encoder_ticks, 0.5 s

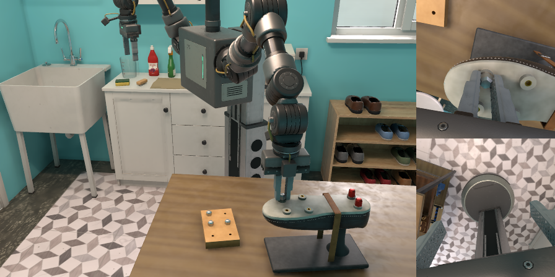R joints 159 7 -122 113 -40 54 -159, 382 -64 399, 0 0 -100, 0 -100 0, 110. L joints -21 133 -63 88 2 42 -3, 240 772 184, 0 0 -100, -93 37 0, 15. Torso joints 740. Camera 765 1437 726, -39 -82 -42, -90 44 -1
3852,2133,654,3336,1597,2664,240,110,1803,3565,1328,3050,2071,2522,2019,15,740

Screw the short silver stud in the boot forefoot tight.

3852,2133,654,3335,1596,2666,239,110,1698,3594,1250,3043,2297,2508,1432,10,740
